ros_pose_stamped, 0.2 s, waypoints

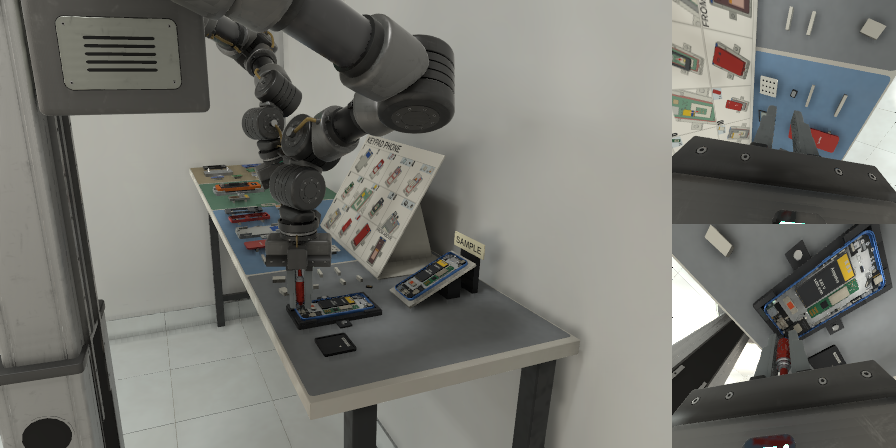R 275 26 42, 0 0 -100, 95 -30 0, 15. L 338 348 133, 35 5 -94, -94 1 -35, 22. Base. Camera 106 -773 430, 27 92 -29, 96 -28 0
right_pose: {position: {x: 0.2748, y: 0.0258, z: 0.0424}, orientation: {x: 0.807, y: 0.591, z: 0.001, w: 0.002}}
right_gripper: {position: 0.0147}
left_pose: {position: {x: 0.3381, y: 0.3481, z: 0.1328}, orientation: {x: -0.695, y: 0.696, z: -0.105, w: 0.143}}
left_gripper: {position: 0.0221}
base: {forward: 0.0000, left: 0.0000, turn_left: 0.000}

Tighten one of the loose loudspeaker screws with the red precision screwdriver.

right_pose: {position: {x: 0.2745, y: 0.0259, z: 0.0402}, orientation: {x: 0.734, y: 0.679, z: 0.001, w: 0.001}}
right_gripper: {position: 0.0004}
left_pose: {position: {x: 0.3383, y: 0.3476, z: 0.1329}, orientation: {x: -0.695, y: 0.696, z: -0.105, w: 0.143}}
base: {forward: 0.0000, left: 0.0000, turn_left: 0.001}
